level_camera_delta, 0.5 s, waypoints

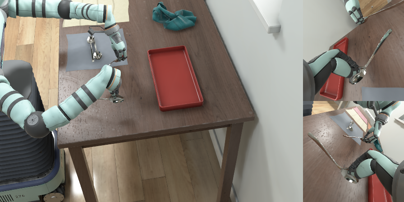R -197 1112 1099, -1 100 -3, 8 4 100, 0, tips 11 33 104, 15 43 105, 4 44 105. L -189 1113 1320, -2 100 4, -65 -5 76, 0, tips 13 -33 104, 17 -43 105, 3 -43 104. Base. Camera 1192, -3 72 69, 100 5 0

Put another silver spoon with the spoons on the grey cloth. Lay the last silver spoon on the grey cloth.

R485497527495527502500t503519491i501489495m500495497 L468497556504469507500t503481492i500512494m500504498 B500499500
